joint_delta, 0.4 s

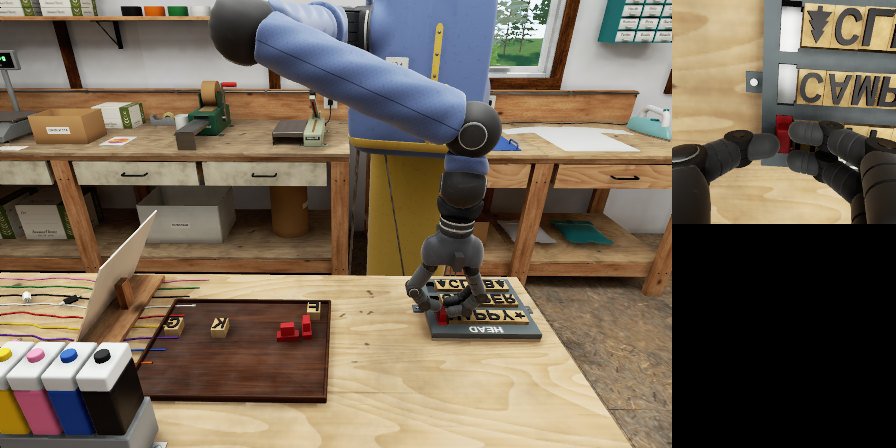R joints 93 6 -110 97 -71 1 77, 673 130 41, 0 -2 -100, -24 97 -1, 7, tips 0 -16 159, 15 13 160, -15 14 160. Torso joints 721. Base. Camera 1360 93 554, -87 -23 -44, -25 97 0

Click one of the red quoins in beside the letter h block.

R496499498496502498497493t500524484i500480489m500481490 T498
